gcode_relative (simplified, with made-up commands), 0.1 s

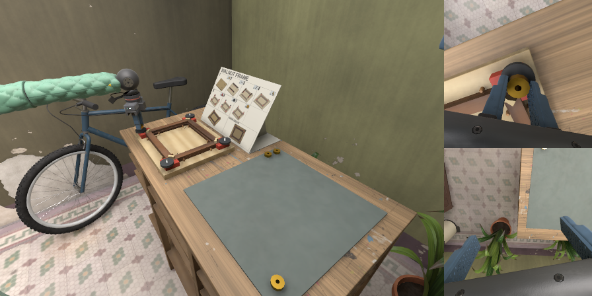R 678 -417 483, 0 0 -100, 0 100 0, 110. L 722 545 77, 0 0 -100, 77 64 0, 28. Base. Camera 284 -330 519, 64 55 -54, 64 -77 -3

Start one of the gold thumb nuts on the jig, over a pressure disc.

T2 G91 G1 X0.0 Y0.0 Z0.0 A0.0 B0.0 C-4.5 S0.0
